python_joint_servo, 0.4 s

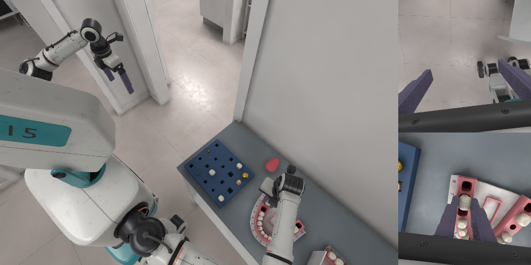R joints 85 80 -86 97 -90 89 17, 413 -474 923, 0 1 -100, 0 -100 -1, 24. L joints 125 62 -95 101 112 -112 43, 400 330 1145, 0 0 -100, 0 -100 0, 128. Torso joints 366. Base. Camera 131 -388 1786, 37 35 -86, 62 -78 -5
right.servo_j([1.486, 1.402, -1.502, 1.694, -1.579, 1.561, 0.296])
right.gripper.move(0.024)
left.servo_j([2.182, 1.074, -1.655, 1.760, 1.958, -1.956, 0.750])
left.gripper.move(0.128)
torso.move(0.366)
base.move(0.000, 0.000, 0.000)

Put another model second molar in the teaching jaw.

right.servo_j([1.459, 1.402, -1.513, 1.695, -1.589, 1.522, 0.295])
right.gripper.move(0.019)
